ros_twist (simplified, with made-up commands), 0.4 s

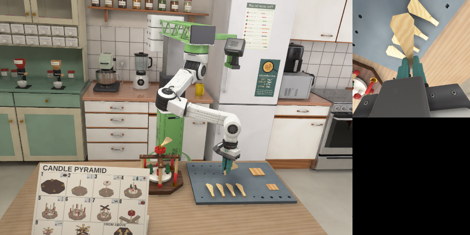R 830 3 152, 1 1 -100, 87 50 1, 11. Base. Camera 1811 -602 834, -88 30 -36, 30 95 6

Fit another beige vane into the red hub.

twist: {linear: {x: -0.055, y: -0.121, z: 0.040}, angular: {x: -0.01, y: 0.00, z: -0.74}}
gripper: {position: 0.000}
cmd_vel: {linear: {x: 0.000, y: 0.000}, angular: {z: 0.000}}
